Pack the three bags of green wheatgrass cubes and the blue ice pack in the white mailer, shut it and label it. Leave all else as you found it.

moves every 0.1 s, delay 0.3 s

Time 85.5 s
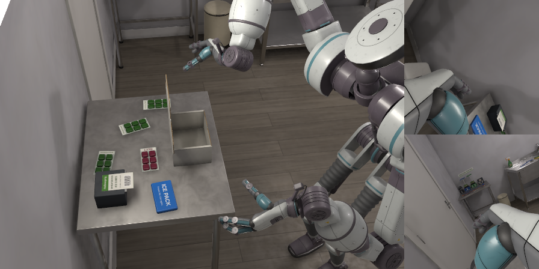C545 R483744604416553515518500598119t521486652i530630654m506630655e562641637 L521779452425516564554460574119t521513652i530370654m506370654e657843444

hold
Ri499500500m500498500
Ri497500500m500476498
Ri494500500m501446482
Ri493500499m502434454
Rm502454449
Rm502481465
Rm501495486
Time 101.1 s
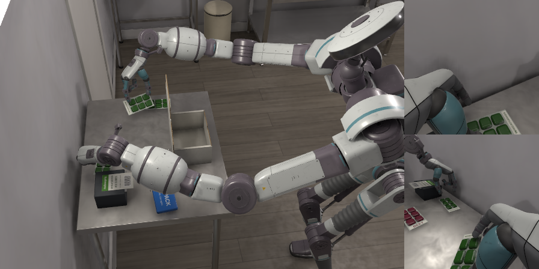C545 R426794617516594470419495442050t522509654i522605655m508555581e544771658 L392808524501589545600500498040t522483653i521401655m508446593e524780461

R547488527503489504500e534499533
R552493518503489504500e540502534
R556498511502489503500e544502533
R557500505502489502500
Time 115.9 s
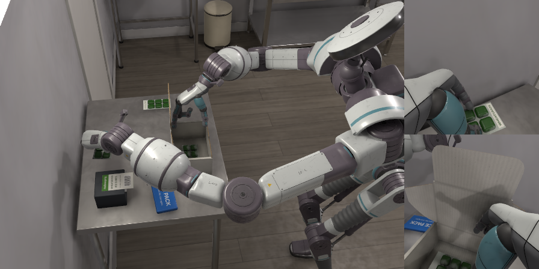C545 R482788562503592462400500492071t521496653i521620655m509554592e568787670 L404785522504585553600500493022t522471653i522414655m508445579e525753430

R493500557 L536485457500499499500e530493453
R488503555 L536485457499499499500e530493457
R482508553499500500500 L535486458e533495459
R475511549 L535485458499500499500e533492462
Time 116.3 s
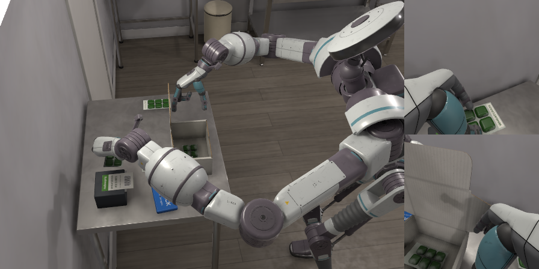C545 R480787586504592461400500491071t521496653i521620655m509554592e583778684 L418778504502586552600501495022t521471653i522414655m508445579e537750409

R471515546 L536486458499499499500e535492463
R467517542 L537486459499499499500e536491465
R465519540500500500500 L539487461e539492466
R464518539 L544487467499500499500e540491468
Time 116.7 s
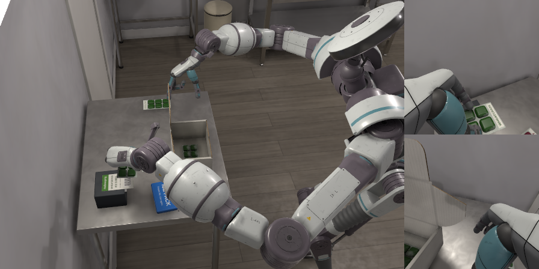C545 R471791607504591459400500491071t521496653i521620655m509554592e589773689 L433771487501587550600501497022t521471653i522414655m508445579e551747392

R464519540500500500500 L549490475498499499500e542492470
R465519540 L554493486e540492474
R465518539 L556496494499499499500e541492476
R470517534 L557500500499499499500e539493479
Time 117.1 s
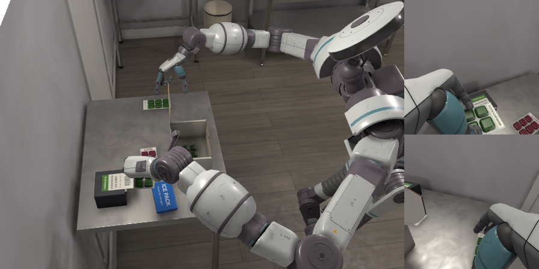C545 R457798624504591458400500490071t521496653i521620655m509554592e585776686 L451767473500588548600501499022t521471653i522414655m508445579e568744378

R475512527500500500500 L556500505499499499500e535493483
R486508515 L554504514e526495489
R494502504501501500500 L549505524499500499500e517497493
L535509537498499499500e495502502
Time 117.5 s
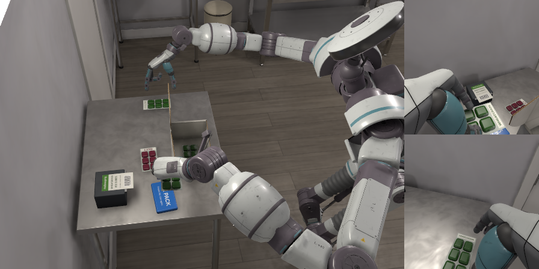C545 R444805639505590457400500490071t521496653i521620655m509554592e577779681 L474766472499588547600501502022t521471653i522414655m508445579e585741369

L520513548498499499500e473508512
R500502500 L504516555499499499500e457513521
L495517556499499499500e450515527
L492516555499499499500e448515532
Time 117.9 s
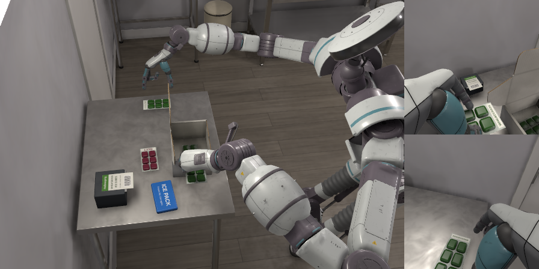C545 R443805640504591458400500491071t521496653i521620655m509554592e576779680 L490769485498589545600501504022t521471653i522414655m508445579e584742369

L493515554e450514535
L494513554499499500500e452515538
L494515554498499500500e453514541
L493516555498499500500e455514544
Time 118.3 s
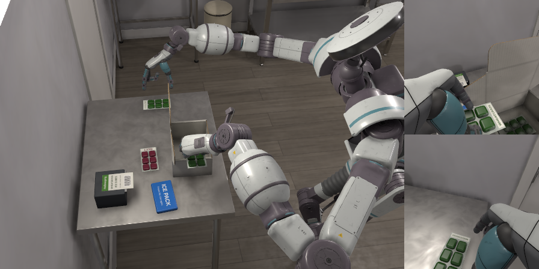C545 R443805640504591458400501491071t521496653i521620655m509554592e576779680 L487776508498590544600499505022t521471653i522414655m508445579e563748382

L492517555e459513545
L493522551499498501500e465516544
L495529545499498501500e472519540
L497540531e486524527
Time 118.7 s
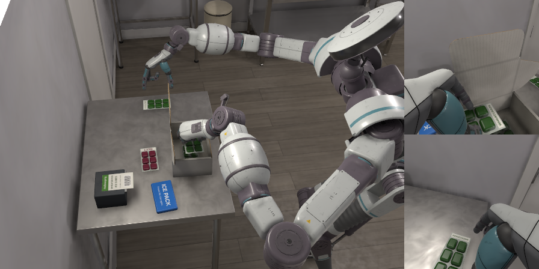C545 R443805640504591458400501491071t521496653i521620655m509554592e576779680 L485782531498591542600499506022t521471653i522414655m508445579e545754400

L498549516e498527514
L499549504e506526504
L501544499e509524500
L501535498500500500500e508519499
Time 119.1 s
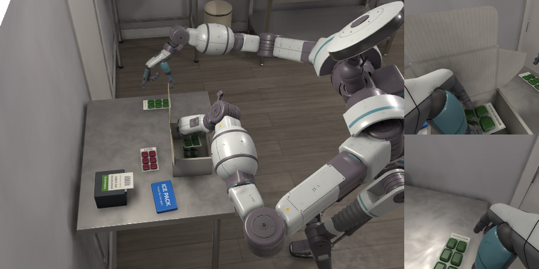C545 R443805640504591458400500491071t521496653i521620655m509554592e576779680 L483798545497591540600500508022t521471653i522414655m508445579e538763412

L500527499t501486497i502514497e506514500
L500515500t501491498i501508498m500499499e504508499
L500505500t501492499e501502500
Lt500490498i501509498
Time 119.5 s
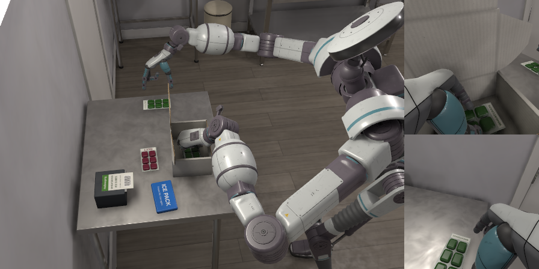C545 R443805640504591458400500491071t521496653i521620655m509554592e576779680 L483813545497591540600499508022t521471653i522414655m508445579e541771413

Lt501489498i502511498
R499501498t500503500i500498500 Lt501488498i502512498m500500501
R500506489t500502500i500499500 Lt500493499i501507499m500501504
R502511479499499500500t500506501i500495501m500500499 Lt499502500i499497500m500501507
R503517473t500502500i500499500m500500501 Lt499508500i498490500m500501511
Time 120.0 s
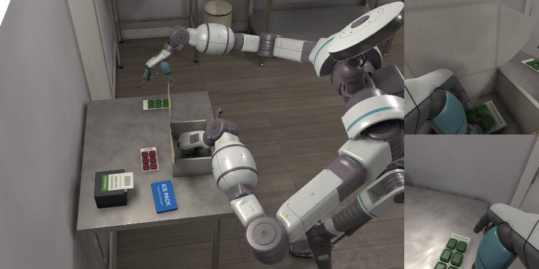C545 R443805640504591458400500491070t521496653i521620655m509554592e576779680 L483814545497591541600500508022t522471653i523414655m508444578e541771412

R502520474t500503500i500498500m500500501 Lt499510500i498489500m500500508
R502522481t500509501i500492501m500500498 Lt500510500i499490500m500500503
R501519491t500499500i500501500m499500500 Lt500507500i500497500m500500503
R501513497i500502499m500500501 Lt500503500m500501503
